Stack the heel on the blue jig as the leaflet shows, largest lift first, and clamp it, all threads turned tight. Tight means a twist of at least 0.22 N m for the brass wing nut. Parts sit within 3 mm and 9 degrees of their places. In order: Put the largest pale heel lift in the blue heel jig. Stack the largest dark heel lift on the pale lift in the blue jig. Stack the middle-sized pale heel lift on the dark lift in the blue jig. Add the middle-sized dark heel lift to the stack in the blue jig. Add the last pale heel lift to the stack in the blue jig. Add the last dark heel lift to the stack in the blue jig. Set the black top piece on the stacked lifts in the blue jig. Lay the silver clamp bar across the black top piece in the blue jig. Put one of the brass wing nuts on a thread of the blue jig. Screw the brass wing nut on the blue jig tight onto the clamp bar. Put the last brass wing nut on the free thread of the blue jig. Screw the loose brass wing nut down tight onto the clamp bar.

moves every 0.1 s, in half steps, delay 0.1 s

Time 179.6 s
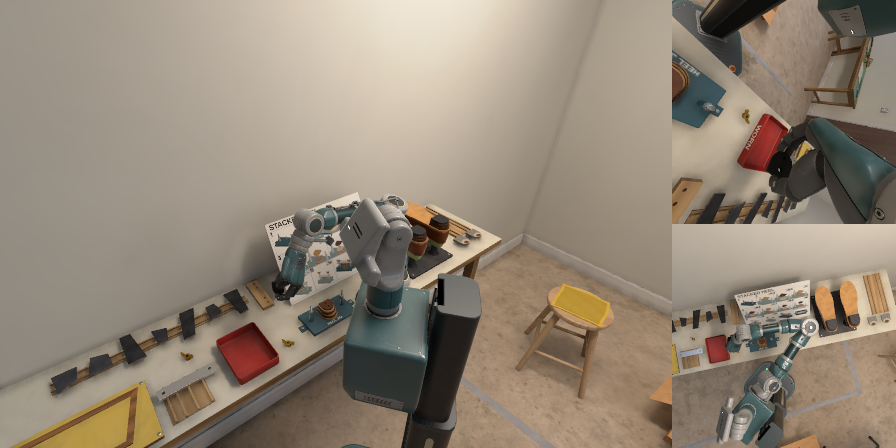C532 R460687458438578508529531409034t515521624i524569625m506571625r490543556l478542551e545654516

R601538553498478435500
R597544548498478435500
R589554545501478438500
R575566538503482448500
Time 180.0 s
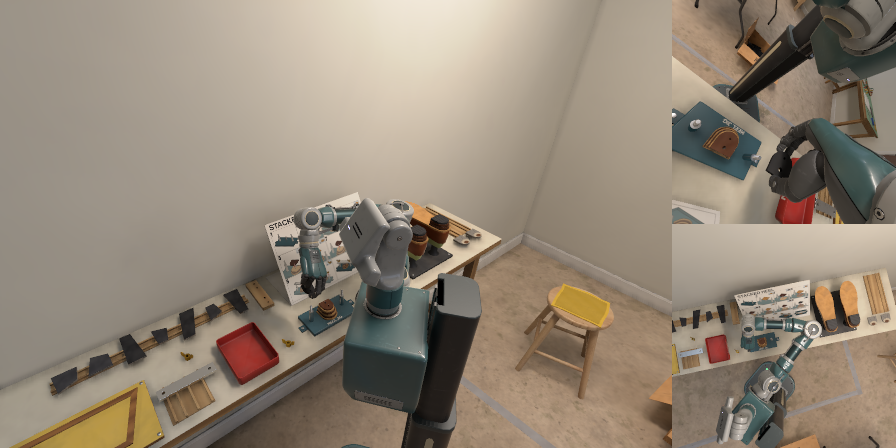C532 R481696468475597499552513415034t515521624i524569625m506571625r490543556l478542551e551658515

R556580527504486460500
R536578517504492473500
R519562507502496486500
R506536501503498495500
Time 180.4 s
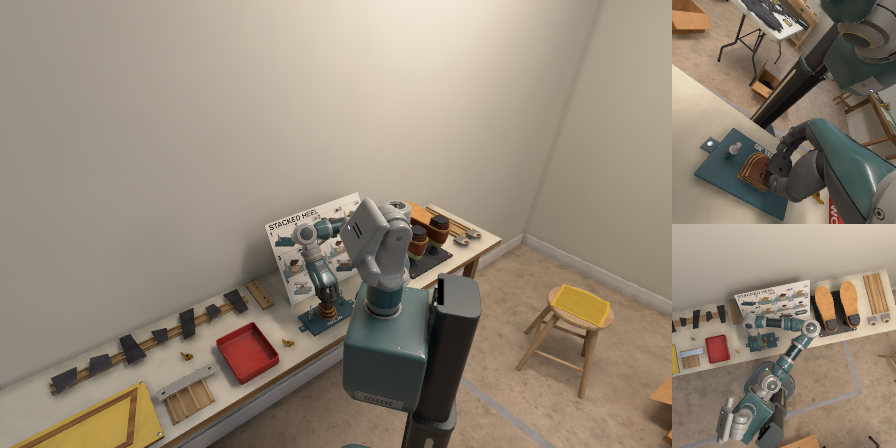C532 R492712473499600499561500421034t515521624i524569625m506571625r490543556l478542551e550659515

R503516499
hold
hold
hold
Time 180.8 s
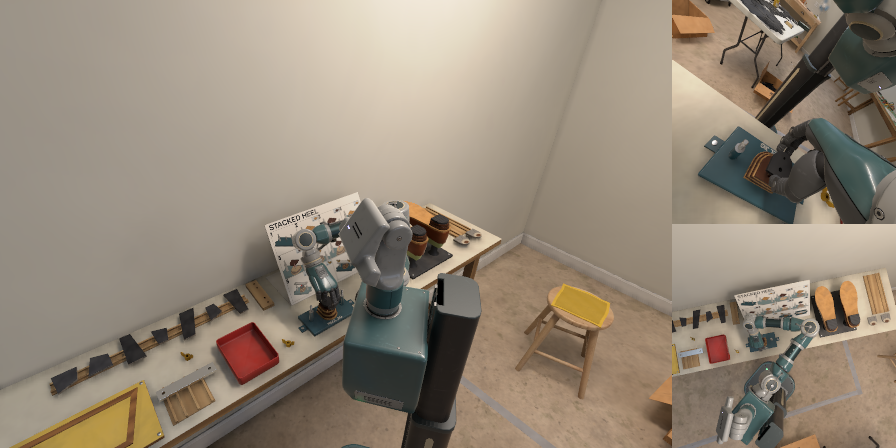C532 R493715473500600500561500421034t515521624i524569625m506571625r490543556l478542551e550659515

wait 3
R497502505
R496506513500498500500
R497510512
R500510504500498500500
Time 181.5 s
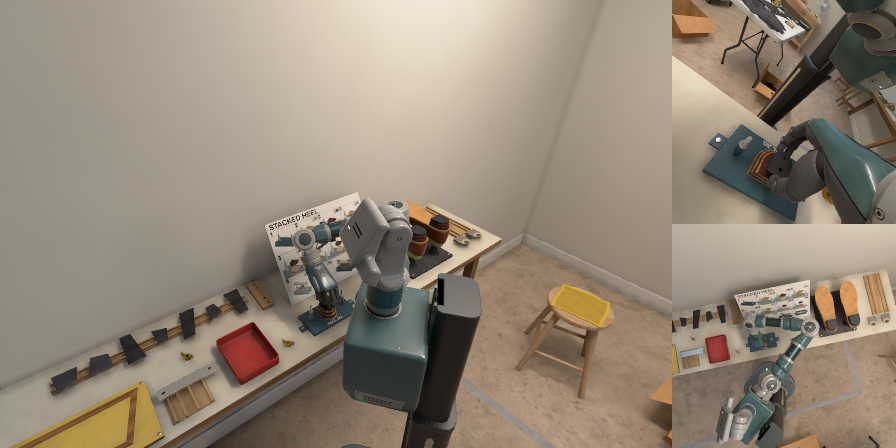C532 R492716475500600500562500421034t515521624i524569625m506571625r490543556l478542551e549659515

R501508498
R502506496
R502504496
R502504496
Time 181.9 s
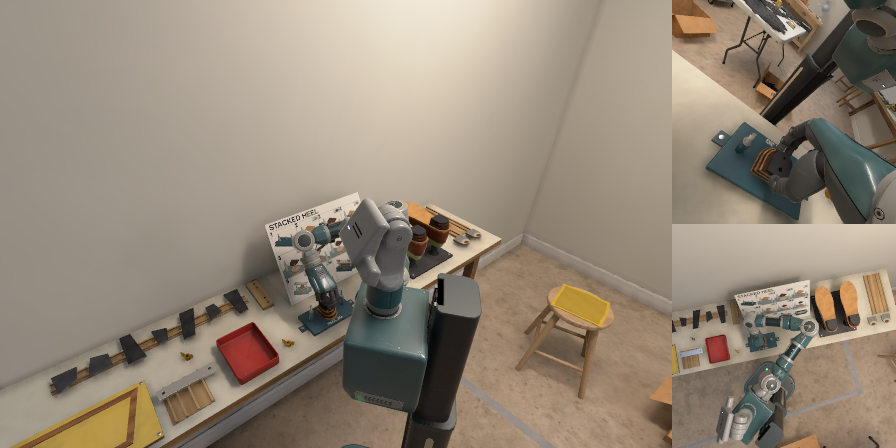C532 R492718475500600500562500422034t515521624i524569625m506570625r490543556l478542551e549659515

hold
hold
hold
R501496498
R501492498
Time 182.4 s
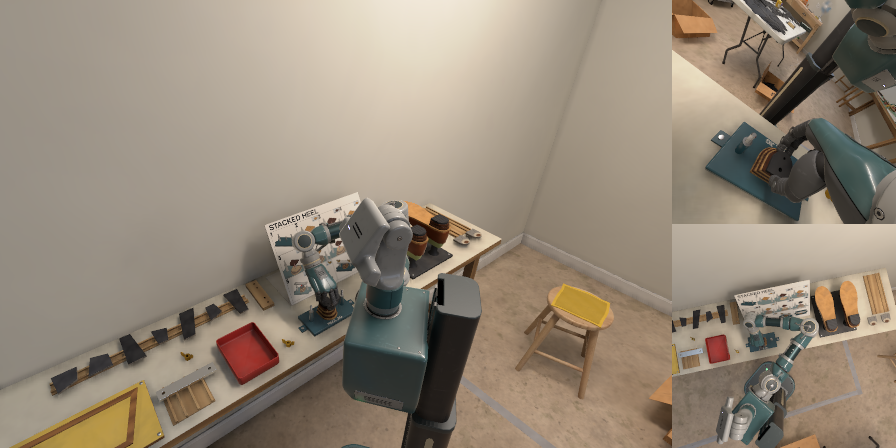C532 R492718475500600499562499422034t515520624i524569625m506570625r490543556l478542551e549659515

R501490498
R502490496
R502492496
hold
